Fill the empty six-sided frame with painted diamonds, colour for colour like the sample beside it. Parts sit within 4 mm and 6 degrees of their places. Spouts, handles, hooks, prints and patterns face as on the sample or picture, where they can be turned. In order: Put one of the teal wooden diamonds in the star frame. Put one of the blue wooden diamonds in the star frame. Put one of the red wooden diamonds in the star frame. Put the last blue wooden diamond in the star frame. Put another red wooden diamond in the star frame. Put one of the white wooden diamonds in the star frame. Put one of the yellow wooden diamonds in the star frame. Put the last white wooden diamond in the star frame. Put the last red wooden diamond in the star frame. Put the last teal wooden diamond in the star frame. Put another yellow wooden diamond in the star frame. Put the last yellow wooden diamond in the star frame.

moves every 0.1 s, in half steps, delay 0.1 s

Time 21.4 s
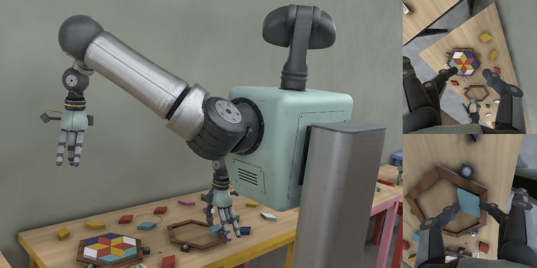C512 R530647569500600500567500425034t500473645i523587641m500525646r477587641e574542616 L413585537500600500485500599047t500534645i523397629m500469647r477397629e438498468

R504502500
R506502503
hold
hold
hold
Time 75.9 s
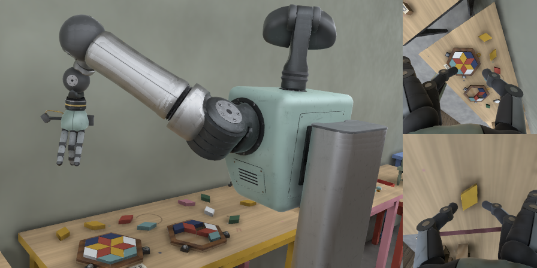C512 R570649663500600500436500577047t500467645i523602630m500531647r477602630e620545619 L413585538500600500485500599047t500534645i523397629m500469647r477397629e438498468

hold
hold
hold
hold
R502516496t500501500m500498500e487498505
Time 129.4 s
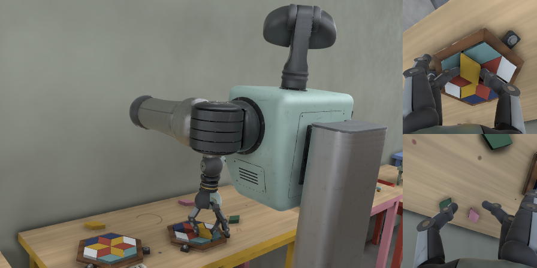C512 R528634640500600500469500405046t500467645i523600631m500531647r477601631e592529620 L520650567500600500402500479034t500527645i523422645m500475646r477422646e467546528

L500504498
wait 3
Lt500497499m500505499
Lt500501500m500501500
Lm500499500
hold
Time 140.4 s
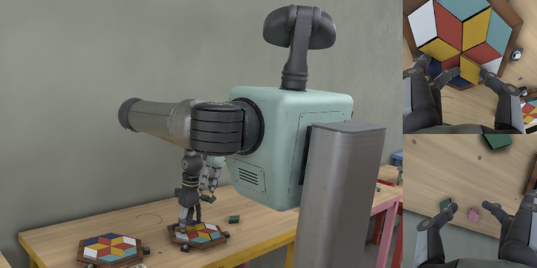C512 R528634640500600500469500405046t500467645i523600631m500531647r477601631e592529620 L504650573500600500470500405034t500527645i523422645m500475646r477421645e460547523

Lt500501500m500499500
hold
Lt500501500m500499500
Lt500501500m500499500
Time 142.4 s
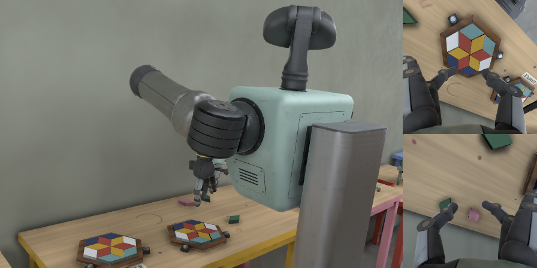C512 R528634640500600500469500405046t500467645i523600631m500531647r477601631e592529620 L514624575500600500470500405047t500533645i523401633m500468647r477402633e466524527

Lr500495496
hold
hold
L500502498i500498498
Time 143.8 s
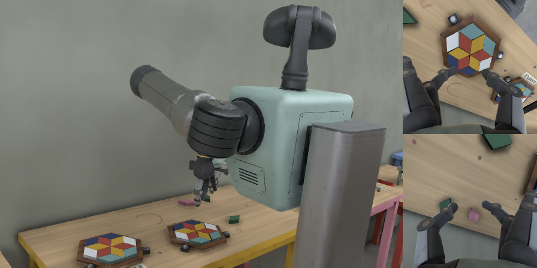C512 R528634640500600500469500405046t500467645i523600631m500531647r477601631e592529620 L514624575500600500470500405047t500533645i523398629m500468647r477399631e467524527

done
